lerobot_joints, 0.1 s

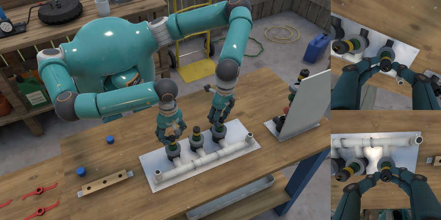R joints 115 22 -70 73 94 -95 164, 485 93 979, 1 0 -100, 4 -100 0, 18, tips 0 -19 145, 12 16 146, -12 17 146. L joints 125 82 -103 104 -70 78 152, 484 293 978, 0 -2 -100, -33 94 -1, 25, tips 0 21 145, 12 -21 146, -12 -20 147. Torso joints 433. Base. Camera 1011 -71 1725, -65 19 -73, 37 93 -9
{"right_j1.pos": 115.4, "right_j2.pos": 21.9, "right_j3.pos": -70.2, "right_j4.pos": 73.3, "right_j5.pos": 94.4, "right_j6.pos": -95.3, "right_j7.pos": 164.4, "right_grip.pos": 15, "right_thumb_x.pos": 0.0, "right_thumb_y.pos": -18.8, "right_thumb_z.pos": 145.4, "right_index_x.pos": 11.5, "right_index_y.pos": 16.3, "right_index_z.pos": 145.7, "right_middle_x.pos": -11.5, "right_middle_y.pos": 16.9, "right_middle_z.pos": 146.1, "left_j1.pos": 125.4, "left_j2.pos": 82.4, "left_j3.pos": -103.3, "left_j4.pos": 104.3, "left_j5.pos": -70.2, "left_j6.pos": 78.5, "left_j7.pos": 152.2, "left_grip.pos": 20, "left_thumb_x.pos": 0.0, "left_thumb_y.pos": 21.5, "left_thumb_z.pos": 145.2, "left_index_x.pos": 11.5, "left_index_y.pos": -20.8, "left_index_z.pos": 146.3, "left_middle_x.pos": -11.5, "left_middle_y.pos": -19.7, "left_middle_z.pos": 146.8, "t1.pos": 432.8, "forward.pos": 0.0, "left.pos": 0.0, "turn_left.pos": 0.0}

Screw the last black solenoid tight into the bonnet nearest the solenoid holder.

{"right_j1.pos": 115.1, "right_j2.pos": 22.0, "right_j3.pos": -69.5, "right_j4.pos": 73.6, "right_j5.pos": 94.0, "right_j6.pos": -95.7, "right_j7.pos": 152.1, "right_grip.pos": 18, "right_thumb_x.pos": 0.0, "right_thumb_y.pos": -20.8, "right_thumb_z.pos": 145.4, "right_index_x.pos": 11.5, "right_index_y.pos": 19.3, "right_index_z.pos": 145.7, "right_middle_x.pos": -11.5, "right_middle_y.pos": 20.9, "right_middle_z.pos": 146.1, "left_j1.pos": 124.3, "left_j2.pos": 82.1, "left_j3.pos": -101.9, "left_j4.pos": 104.0, "left_j5.pos": -70.4, "left_j6.pos": 79.1, "left_j7.pos": 140.8, "left_grip.pos": 16, "left_thumb_x.pos": 0.0, "left_thumb_y.pos": 22.5, "left_thumb_z.pos": 145.2, "left_index_x.pos": 11.5, "left_index_y.pos": -16.8, "left_index_z.pos": 146.3, "left_middle_x.pos": -11.5, "left_middle_y.pos": -14.7, "left_middle_z.pos": 146.8, "t1.pos": 432.8, "forward.pos": 0.0, "left.pos": 0.1, "turn_left.pos": 0.0}
